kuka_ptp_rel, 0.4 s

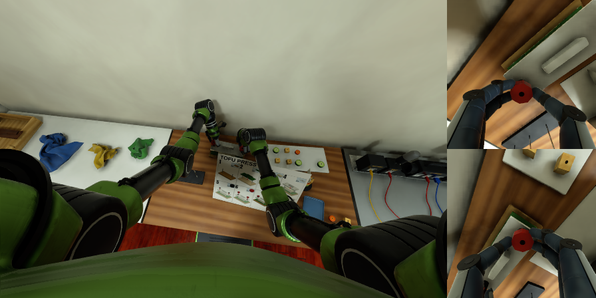R joints -17 10 84 11 -55 162, 573 -54 109, 0 0 -100, -85 -52 0, 26, tips 0 -22 144, 12 20 146, -12 21 146. L joints -7 34 47 28 -110 46, 597 113 108, -1 0 -100, -80 -60 0, 25, tips 0 24 145, 12 -18 146, -12 -19 146. Torso joints 829. Base. Camera 102 7 956, 47 5 -88, 10 -99 0

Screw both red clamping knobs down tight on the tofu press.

R: PTP_REL {A1 0.05, A2 0.13, A3 -0.13, A4 0.34, A5 -0.31, A6 -0.57}
R: GRIP(26.9)
R: SET_thumb({thumb_x 0.0, thumb_y -24.6, thumb_z 9.6})
R: SET_index({index_x 0.0, index_y 19.3, index_z 7.0})
R: SET_middle({middle_x 0.0, middle_y 18.0, middle_z 6.0})
L: PTP_REL {A1 0.07, A2 -0.02, A3 -0.13, A4 0.10, A5 0.29, A6 0.27}
L: GRIP(26.2)
L: SET_thumb({thumb_x 0.0, thumb_y 21.4, thumb_z 7.6})
L: SET_index({index_x 0.0, index_y -16.1, index_z 5.1})
L: SET_middle({middle_x 0.0, middle_y -17.3, middle_z 5.2})
